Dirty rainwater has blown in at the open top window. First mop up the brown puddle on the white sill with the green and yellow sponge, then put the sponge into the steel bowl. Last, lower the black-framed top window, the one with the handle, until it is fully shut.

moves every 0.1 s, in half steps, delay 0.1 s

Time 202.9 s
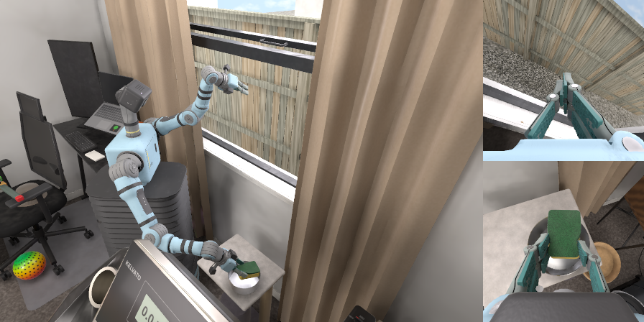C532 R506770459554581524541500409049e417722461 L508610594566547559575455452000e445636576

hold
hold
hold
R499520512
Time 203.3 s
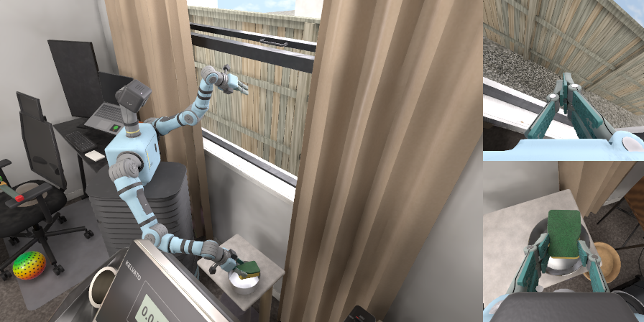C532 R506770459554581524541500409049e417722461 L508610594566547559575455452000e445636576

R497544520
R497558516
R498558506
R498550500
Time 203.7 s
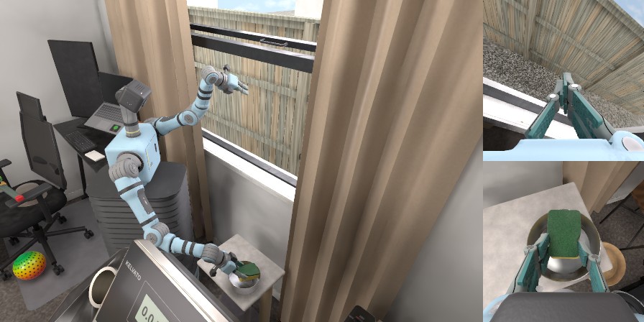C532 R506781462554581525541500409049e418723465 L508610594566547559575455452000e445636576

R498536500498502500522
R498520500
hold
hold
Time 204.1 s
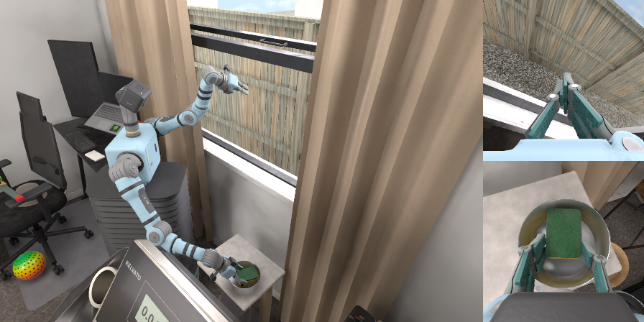C532 R505786462554581524541500409071e419724467 L508610594566547559575455452000e445636576

R500494500
R496464498
R492430494
R490414495
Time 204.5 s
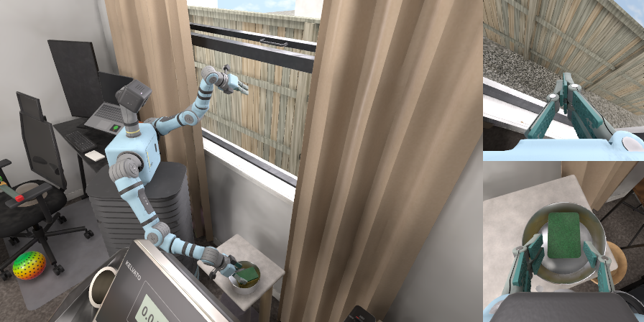C532 R504778461554581523540499408071e416724464 L508611594566547559575455452000e445636576

R492416496502498500500
R494450498
R498482500
hold
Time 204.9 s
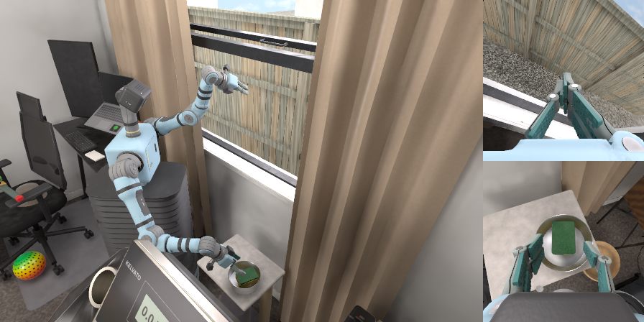C532 R503767461554581524541499409071e413723460 L507610594566547559575455452000e445636576

hold
hold
hold
hold
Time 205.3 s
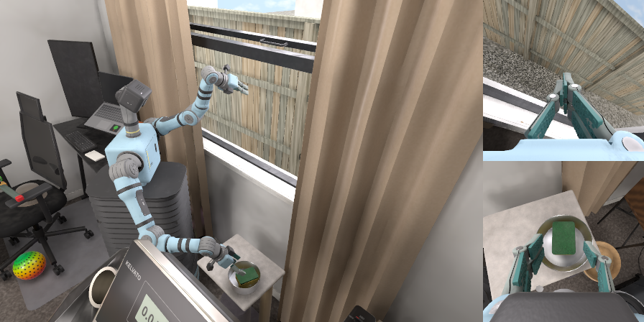C532 R503767461554581524541500409071e413723460 L508610594566547559575455452000e445636576

hold
hold
R500498500 L500498500
R500492500e500492500 L500492500e500492500
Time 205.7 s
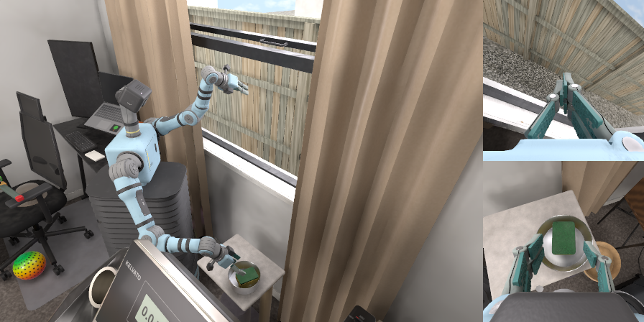C532 R503767461554581524541500409071e413723460 L508610594566547559575455452000e445636576

R500482500e500482500 L498482500e500484500
R500474500e500472500 L498474500e502476500
R500466500e500466500 L500468500e502468500
R500460500e500460500 L500460502e500460500
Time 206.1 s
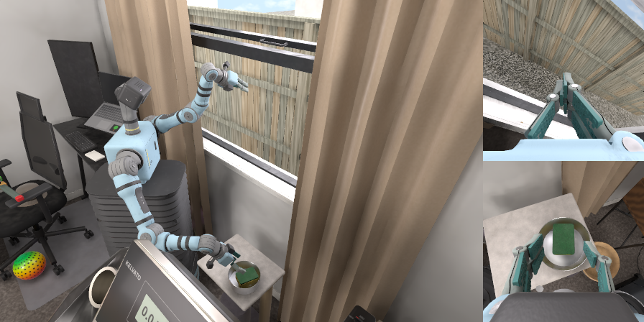C532 R503762461554581524541500409071e413718460 L508605593566547559575455452000e445630576

R500452500e500456498 L500452502e498450502
R500446500e500456498 L500446500e494444502
R500448500e500456498 L500448500e494446502
R498456500e500458500 L498454500e498456500
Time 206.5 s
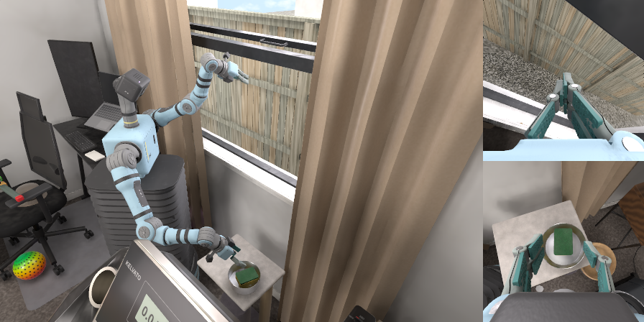C532 R503751461554581524541500409071e413708459 L508594594565547559576455453000e444619576

R498460500e500460500 L500460500e502462500
R500462500e500460502 L500462500e504466498
R500460502e502458502 L500460500e502462500
R500458502e500458502 L500458500e500458500
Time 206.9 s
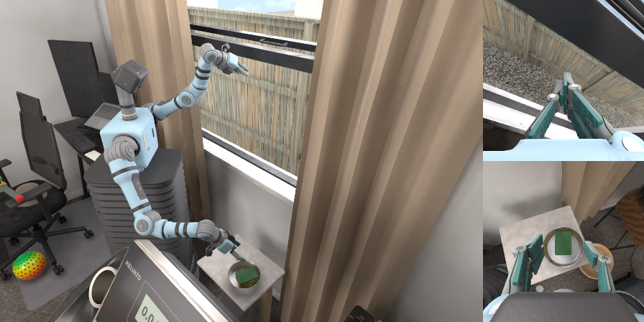C532 R503742461554581524541500409071e413699459 L508586593566547559575455452000e444610576

R500456500e500458500 L500456502e498456500
R500458500e500458500 L498458502e500458500
R500460500e500458500 L498460500e502462500
R500462500e500460502 L500462500e502464498
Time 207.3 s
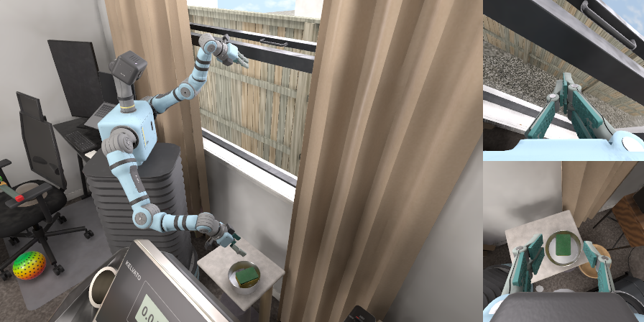C532 R503733461554581524541500409071e413690459 L507577594566547559575455452000e444601576

R500458500e500458500 L500456500e500456500
R500458500e500458500 L500456500e500458500
R498456500e500458500 L500456500e500456500
R498456502e500458500 L500458500e502460500
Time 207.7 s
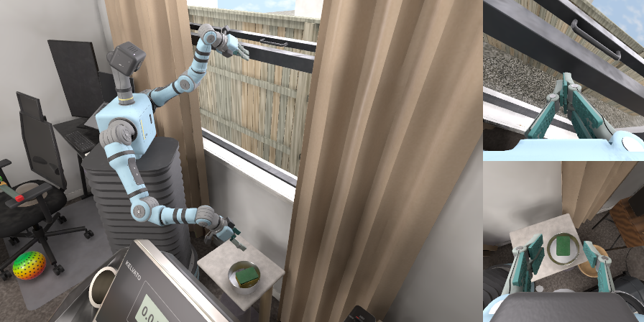C532 R503724461554581524541500409071e413681459 L508567593566547559575455452000e444592576

R500458500e500458500 L500458502e502460500
R500458500e502458500 L500458502e500458500
R500456500e500458500 L500456500e500456500
R500458500e500458500 L500458500e502460498
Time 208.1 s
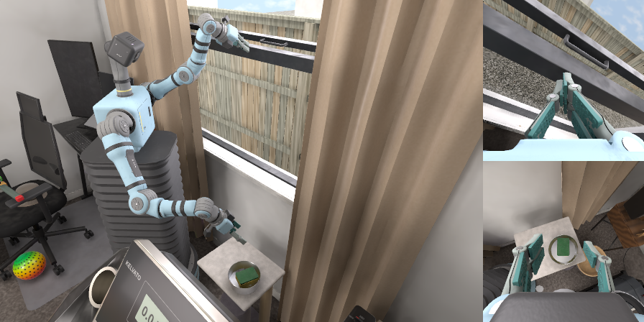C532 R503715461554581524541500409071e413672459 L508558594566547559575455452000e444583576

R500456500e500456500 L498456500e500458500
R500458502e500458502 L498460500e502460500
R500460502e500458502 L500460500e502462500
R500458500e500456500 L500458500e500458500
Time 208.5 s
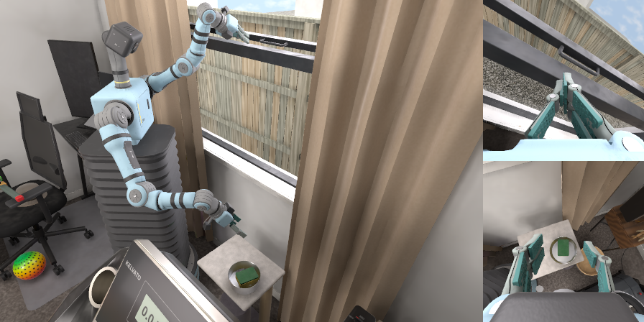C532 R503706461554581524541500409071e413663459 L508550593566547559575455452000e444574576

R500458500e500456500 L500456500e500458500
R498460500e500458500 L500460500e502462500
R498466500e500460502 L500466502e506470498
R500472500e500462504 L498472502e508478498
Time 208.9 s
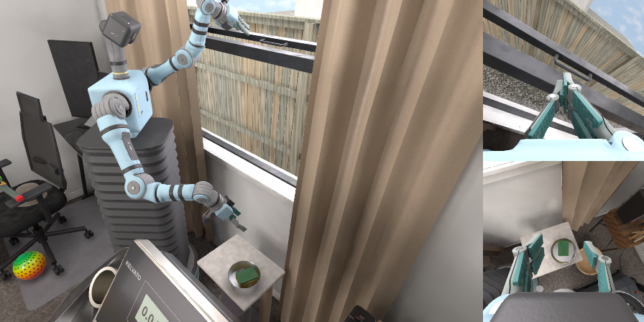C532 R503698461554581524541500409071e413654459 L508541594566547559575455452000e445566576

R500480500e500474504 L500480500e506484498
R500490500e500488500 L502492500
L500498500
hold
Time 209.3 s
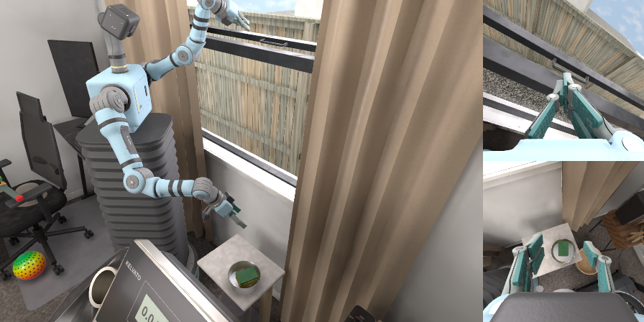C532 R503695461554581524541500409071e413651460 L508539594566547559575455452000e446564576

hold
hold
hold
L527508527
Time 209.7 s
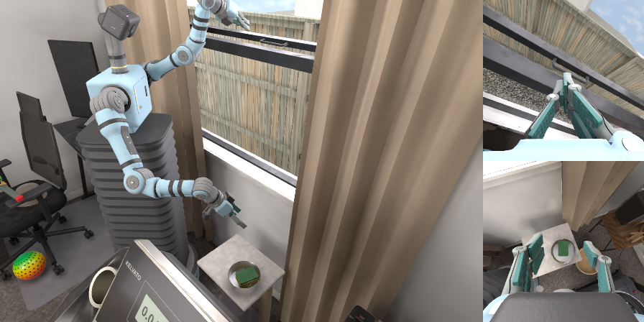C532 R503695461554581524541500409071e413651460 L508539593566547559575455452000e445564576

L555520553
R500498502 L570528566
L572528568
L568528564
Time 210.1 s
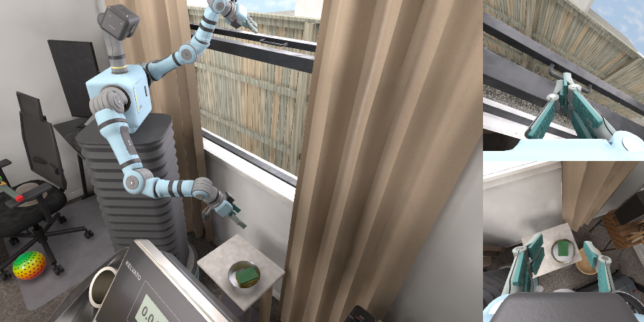C532 R503695461554581524541500409071e413651460 L521544606565548560576455453000e448564584

L561528557
L548530543
L536530530
L521526517
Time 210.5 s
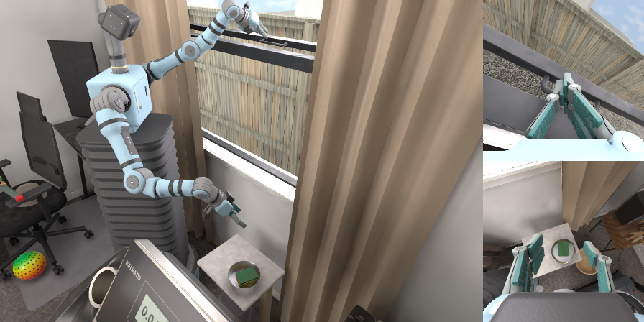C532 R503695461554581524541500409071e413651460 L531551615565548559576455453000e450563591

L510520507
L504516502
L500512500
L496512496
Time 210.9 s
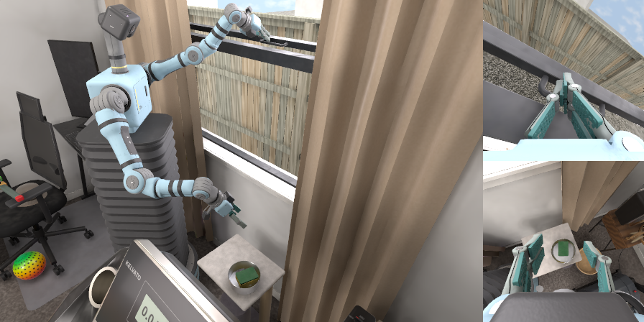C532 R503695461554581524541500409071e413651460 L532553616566546559575454452000e452569591

L489514491
L483512483
L475512475
L468512468
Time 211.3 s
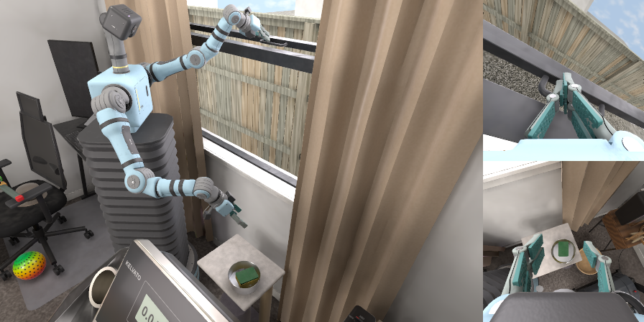C532 R504695461553581524541500409071e413651460 L531553616567545559574452452000e453572589

L466512466
L466512466
R496498496 L468512470
L470512470
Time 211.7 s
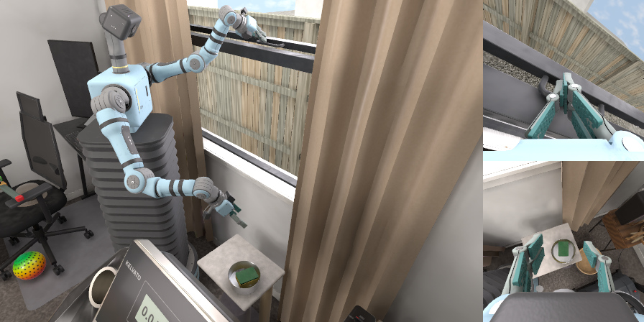C532 R503695461554581524541500409071e413651460 L527553611567544560574452452000e454576586

L470512470
L468510470
L468510470
L468510470
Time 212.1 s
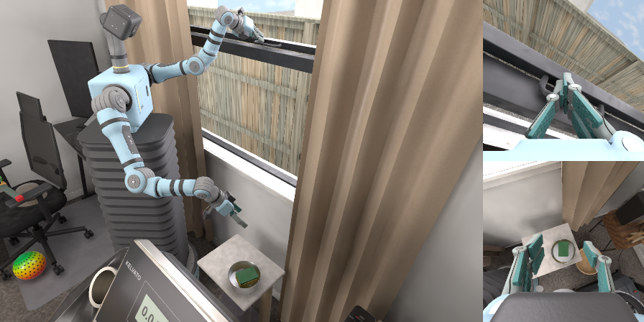C532 R504695461553581524541500409071e413651460 L524553608567544560574452452000e453578583

L468510468
L490494493500500500510
L496494498500500500505
hold
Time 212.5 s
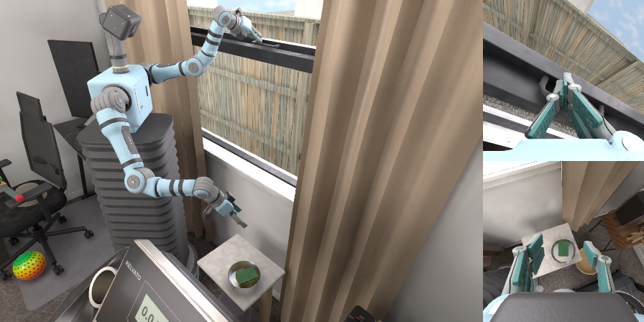C532 R503695461554581524541500409071e413651460 L522552607567543560574451453002e453578583

hold
hold
R502502504 L511502511498502504500
R500500502 L513502511498502508500
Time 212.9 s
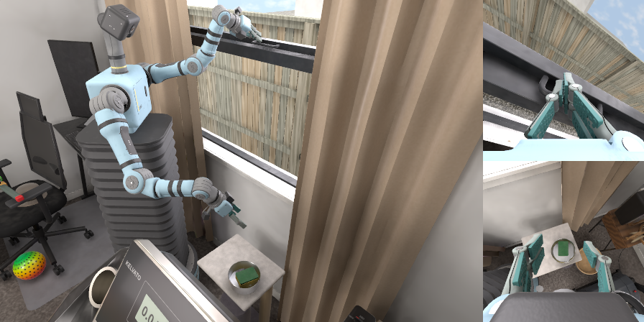C532 R503695461554581524541500409071e413651460 L523553607567545559574453452000e453577583

L504504506
L496506498
L492504492
R500500500 L489502489
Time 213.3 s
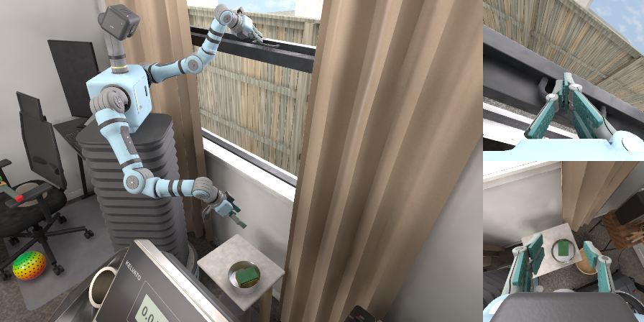C532 R503695461554581524541500409071e413651460 L523553607566547559575454452000e453577584

L487500487
L485502481
L479500477
L474500471
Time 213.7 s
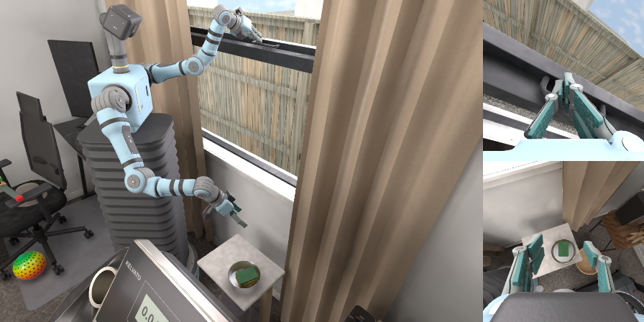C532 R504695462553581524541500409071e413651460 L522553607566546560575453453002e453578582

L472500467
R494498492 L470502464
L468502462
L468502460
